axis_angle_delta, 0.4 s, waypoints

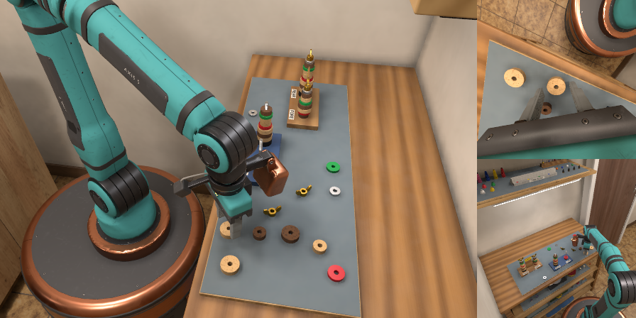R 421 -234 46, 0 0 -100, -57 82 0, 50. Camera 497 -712 712, -8 70 -71, 99 12 0

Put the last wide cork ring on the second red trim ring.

position: 0.0 0.0 -1.9
